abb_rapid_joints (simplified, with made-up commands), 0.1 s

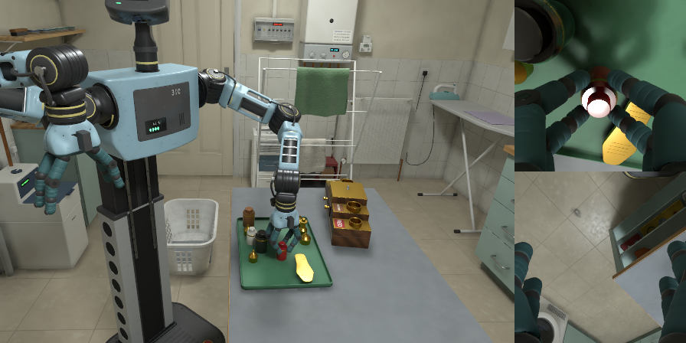R joints 28 113 -8 124 119 -96 -62, 327 -373 393, 0 0 -100, 0 100 0, 112, tips 19 -66 131, 19 66 131, -19 66 131, -19 -66 131. L joints 66 35 -93 91 -111 74 118, 460 136 50, 0 0 -100, 52 85 0, 14, tips 19 13 131, 19 -16 131, -19 -18 131, -19 15 131. Torso joints 828. Base. Camera 936 -655 707, -54 74 -41, 80 60 4
T_ROB_R: MoveAbsJ [28.1,112.5,-8.2,123.5,118.6,-96.0,-62.2], v10, fine, tool0;
T_ROB_R: g_MoveTo 111.7;
T_ROB_R: Set_thumb [18.6,-65.8,131.2];
T_ROB_R: Set_index [18.6,65.7,131.2];
T_ROB_R: Set_middle [-18.6,65.7,131.2];
T_ROB_R: Set_ring [-18.6,-65.7,131.2];
T_ROB_L: MoveAbsJ [65.6,35.2,-93.0,91.0,-110.9,73.8,117.7], v10, fine, tool0;
T_ROB_L: g_MoveTo 13.5;
T_ROB_L: Set_thumb [18.9,13.4,131.4];
T_ROB_L: Set_index [18.6,-16.4,131.3];
T_ROB_L: Set_middle [-18.6,-17.7,130.8];
T_ROB_L: Set_ring [-18.6,14.7,131.4];
Set_torso [827.9];
Set_base [0.0,0.0,0.0];

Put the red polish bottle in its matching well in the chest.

T_ROB_R: MoveAbsJ [28.0,112.5,-8.1,123.5,118.6,-96.0,-62.2], v10, fine, tool0;
T_ROB_L: MoveAbsJ [65.0,35.0,-93.3,90.3,-111.5,73.0,117.6], v50, fine, tool0;
T_ROB_L: g_MoveTo 6.7;
T_ROB_L: Set_thumb [18.9,7.4,131.4];
T_ROB_L: Set_index [18.6,-15.4,131.3];
T_ROB_L: Set_middle [-18.6,-13.7,130.8];
T_ROB_L: Set_ring [-18.6,11.7,131.4];
